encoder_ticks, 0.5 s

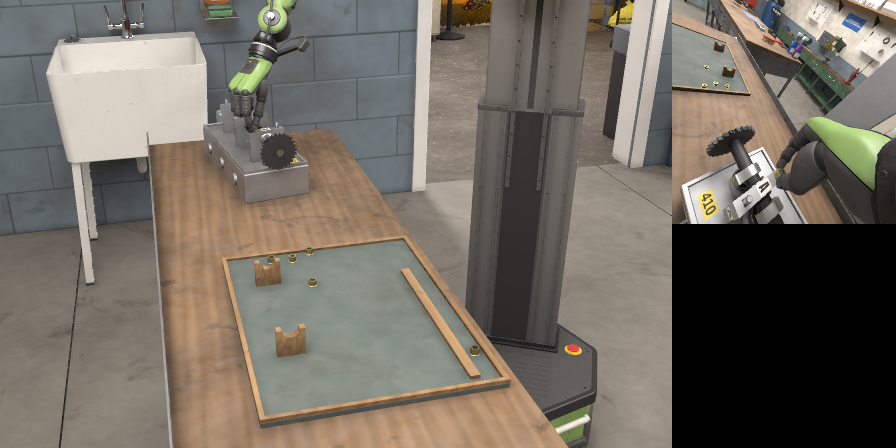R joints -57 99 88 -9 117, 395 -563 1019, 0 2 -100, 94 -35 -1, 0, tips 10 36 125, 19 58 126, 7 44 69, -11 42 62. Torso joints 900. Base. Camera 1933 97 1562, -86 -27 -43, -29 96 -1
1400,3179,3049,1940,3375,0,10,36,125,19,58,126,7,44,69,-11,42,62,900,0,0,2048

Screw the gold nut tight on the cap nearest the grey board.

1400,3179,3049,1939,3375,4,16,32,124,15,63,126,7,44,69,-11,42,61,900,0,0,2048
